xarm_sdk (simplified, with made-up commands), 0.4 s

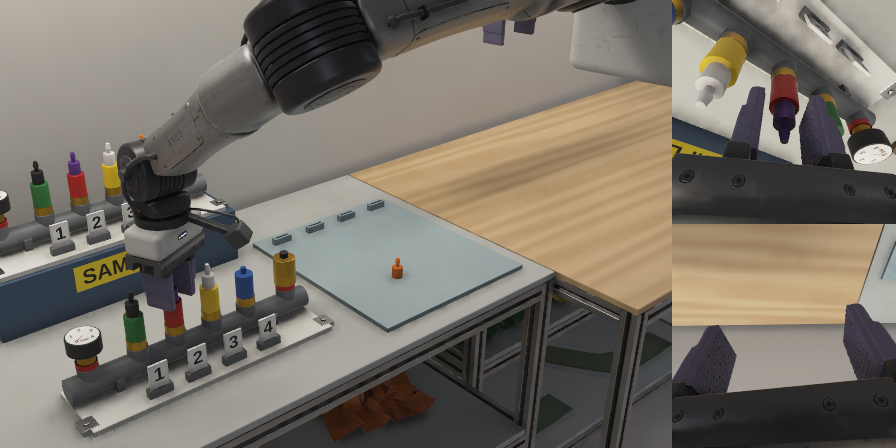R 380 -202 1057, 0 0 -100, 0 100 0, 94. L 378 593 871, 0 0 -100, -27 96 0, 33. Base. Camera -408 1152 1428, 60 -67 -44, -75 -66 -1
right.set_servo_cartesian([379.9, -202.1, 1057.2, -179.9, 0.0, -179.9])
right.set_gripper_position(850)
left.set_servo_cartesian([378.5, 593.2, 871.2, 179.9, -0.1, -164.4])
left.set_gripper_position(295)
base.move(0.0, 0.0, 0.0)

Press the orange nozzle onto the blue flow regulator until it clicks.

right.set_servo_cartesian([379.9, -202.3, 1057.3, -179.9, 0.0, -179.9])
left.set_servo_cartesian([373.2, 571.1, 923.1, 180.4, 0.1, -166.0])
base.move(0.0, -0.1, 0.0)
